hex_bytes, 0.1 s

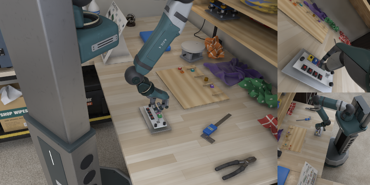R 99 713 838, 0 100 0, 98 0 20, 0, tips 15 38 124, 16 56 126, 6 43 74. Base. Camera 761, 1 59 81, 100 -2 0

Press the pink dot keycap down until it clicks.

8048007F8800800800FFF800800800800800800800800800800800800
